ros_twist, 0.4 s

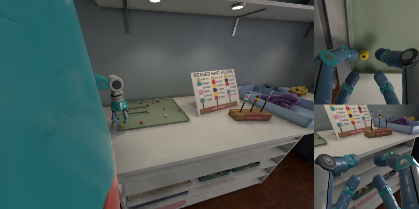R 319 -29 147, 85 53 0, 38 -61 -70, 30, tips 0 -22 123, 22 0 123, 0 21 123, -22 0 123. L 209 597 50, 0 0 -100, 90 44 0, 34, tips 0 24 123, 23 0 123, 0 -24 123, -24 0 123. Base. Head 58 28. Camera 123 77 407, 47 75 -47, 85 -53 0

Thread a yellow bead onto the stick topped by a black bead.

right_twist: {linear: {x: 0.000, y: 0.000, z: 0.000}, angular: {x: 0.00, y: 0.00, z: 0.00}}
right_gripper: {position: 0.029}
right_thumb: {thumb_x: 0.000, thumb_y: 0.000, thumb_z: 0.000}
right_index: {index_x: 0.000, index_y: 0.000, index_z: 0.000}
right_middle: {middle_x: 0.000, middle_y: 0.000, middle_z: 0.000}
right_ring: {ring_x: 0.000, ring_y: 0.000, ring_z: 0.000}
left_twist: {linear: {x: 0.007, y: -0.003, z: -0.074}, angular: {x: 0.00, y: 0.00, z: 0.02}}
left_gripper: {position: 0.034}
left_thumb: {thumb_x: 0.000, thumb_y: 0.000, thumb_z: 0.000}
left_index: {index_x: 0.000, index_y: 0.000, index_z: 0.000}
left_middle: {middle_x: 0.000, middle_y: 0.000, middle_z: 0.000}
left_ring: {ring_x: 0.000, ring_y: 0.000, ring_z: 0.000}
cmd_vel: {linear: {x: 0.000, y: 0.000}, angular: {z: 0.000}}
head: {pan: 0.00, tilt: 0.00}
